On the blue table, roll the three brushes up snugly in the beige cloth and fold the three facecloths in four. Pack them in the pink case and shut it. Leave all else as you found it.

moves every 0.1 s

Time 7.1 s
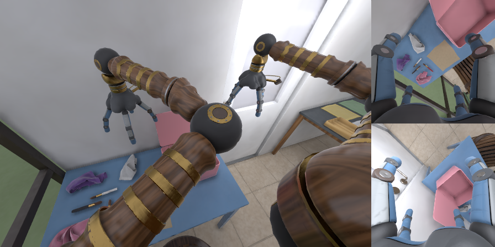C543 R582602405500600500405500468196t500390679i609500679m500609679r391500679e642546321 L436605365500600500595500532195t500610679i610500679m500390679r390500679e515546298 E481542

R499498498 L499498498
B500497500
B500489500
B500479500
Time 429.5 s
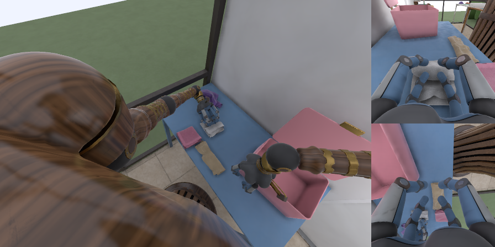C558 R570663279500600500405500531045t500468679i532500679m500532678r468500679e659552246 L550704380543531415447433448041t500530679i530500679m500470679r470500679e473631360 E535558

L498496499
hold
L498497499
hold
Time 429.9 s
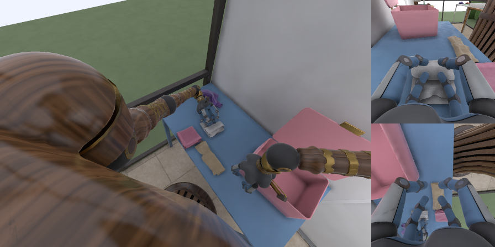C558 R570663279500600500405500531045t500468679i532500679m500532678r468500679e659552246 L549704381543531415447433448041t500530679i530500679m500470678r470500679e474631360 E535558

L499496498
hold
hold
hold
hold
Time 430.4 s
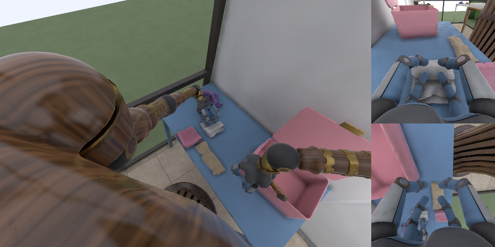C558 R570663279500600500405500531045t500468679i532500679m500532678r468500679e659552246 L549704381543531415447433448041t500530679i530500679m500470678r470500679e474630360 E535558

L499495495503500502500
L501491493507500504500
L501489492508500504500e470509494
L502488492509500504500
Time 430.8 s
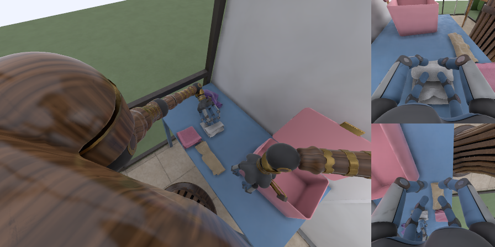C558 R570663279500600500405500531045t500468679i532500679m500532678r468500679e660552246 L550701379541542419451435442041t500530679i530500679m500470678r470500679e463635358 E535558

L503488491511500505500
L504487490513500506500
L504486490513499507500
L505490488513499507500
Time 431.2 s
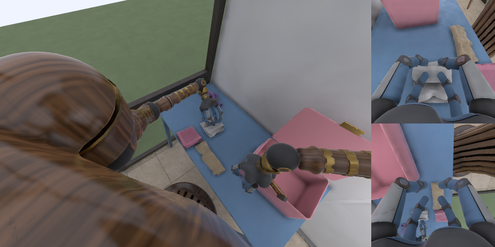C558 R570663279500600500405500531045t500468679i532500679m500532678r468500679e659552246 L552697376536561429457443429041t500530679i530500679m500470678r470500679e451638355 E535558

L506495486512500506500
L506498485512501506500
L506499485513500506500e495500499
L507500485513500506500e496499500
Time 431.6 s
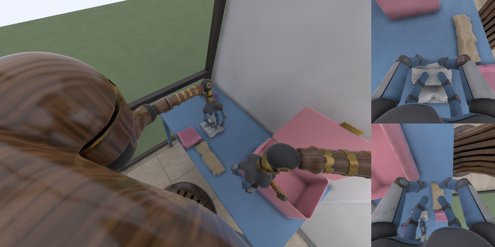C558 R570663279500600500405500531045t500468679i532500679m500532678r468500679e659552246 L555698370529577443462455419041t500530679i530500679m500470678r470500679e446640353 E535558

L506500485513500506500
L506500484513500507500
L507500484512500507500
L506504487511500506500
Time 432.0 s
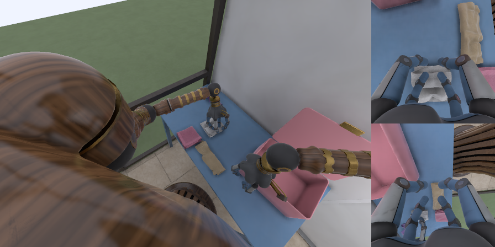C558 R570663279500600500405500531045t500468679i532500679m500532678r468500679e659552246 L557699364521589459466467412041t500530679i530500679m500470678r470500679e446640353 E535558

L504511490509500505500
L503516492507500504500
L502519494506500503500
L501513496504500502500e504501499
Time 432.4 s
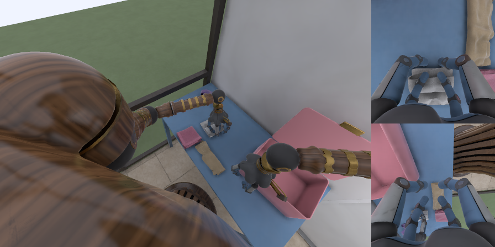C558 R570663279500600500405500531045t500468679i532500679m500532678r468500679e659552246 L558707362516594469468475409041t500530679i530500679m500470678r470500679e448641352 E535558

L500504498e502499501
L499499499
hold
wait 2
L500498500
